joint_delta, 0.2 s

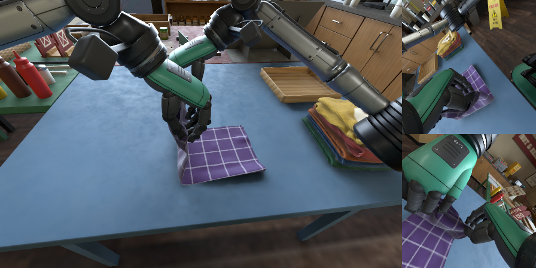R joints 95 29 -60 81 105 -79 -42, 566 -8 147, 1 12 -99, -3 99 12, 0, tips 16 43 122, 21 57 125, 4 56 125, -13 51 122, -28 53 110. L joints 109 38 -77 110 107 -73 -14, 434 -9 145, -1 9 -100, -3 100 9, 0, tips 16 -43 122, 21 -58 125, 4 -56 124, -12 -53 122, -28 -54 109. Torso joints 140. Base. Head -6 30. Camera 206 -9 377, 70 -9 -71, -10 -99 3

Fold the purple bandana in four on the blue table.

R501499500498500499500500t500510496i499491497m501497498r500500500l500500500 L500501501500500500499500t501490496i500509497m500502499r500500500l500500500 B500500500
